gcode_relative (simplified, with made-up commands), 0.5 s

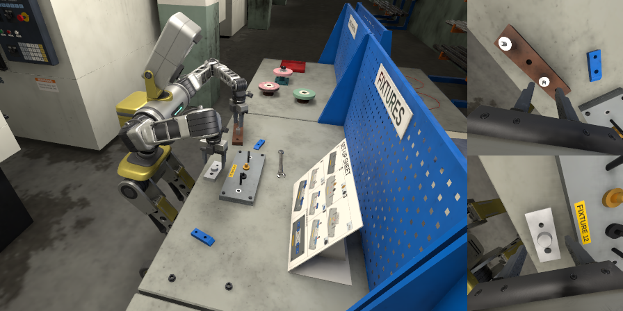R 268 -16 57, 0 0 -100, 99 -12 0, 76. L 299 310 92, 0 -1 -100, 71 -71 1, 42. Base. Camera 574 -933 797, -19 79 -59, 97 24 2

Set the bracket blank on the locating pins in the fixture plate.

T2 G91 G1 X-0.9 Y0.9 Z-4.4
